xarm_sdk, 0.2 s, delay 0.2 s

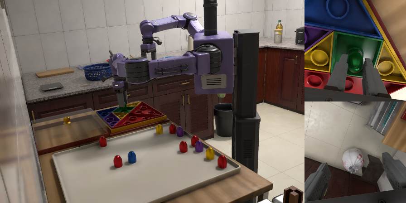R 400 -245 200, 0 0 -100, 36 93 0, 94. L 493 79 67, 0 0 -100, -17 -98 0, 29. Base. Camera 94 1388 502, 18 -93 -31, -98 -16 -8
right.set_servo_cartesian([400.3, -245.3, 200.0, 179.9, 0.0, 158.7])
right.set_gripper_position(850)
left.set_servo_cartesian([493.0, 79.3, 66.9, 179.8, 0.1, -10.0])
left.set_gripper_position(262)
base.move(0.0, 0.0, 0.0)

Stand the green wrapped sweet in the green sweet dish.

right.set_servo_cartesian([400.2, -245.3, 200.0, 179.9, 0.0, 158.7])
left.set_servo_cartesian([493.2, 79.5, 48.1, 179.8, 0.0, -10.1])
left.set_gripper_position(225)
base.move(-0.1, 0.0, 0.0)
